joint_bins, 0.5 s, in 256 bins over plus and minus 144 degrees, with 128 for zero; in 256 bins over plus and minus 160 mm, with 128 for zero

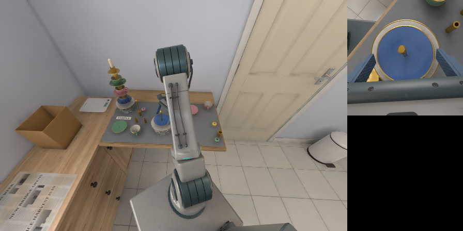R joints 15 36 -14 105 35 64 29, 493 -110 939, -9 49 -87, 98 18 0, 110. Torso joints 543. Base. Head -31 48. Camera -8 110 1553, 58 -35 -74, -52 -86 0

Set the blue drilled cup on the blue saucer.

133 137 128 111 125 138 126 194 128 128 128 128 128 128
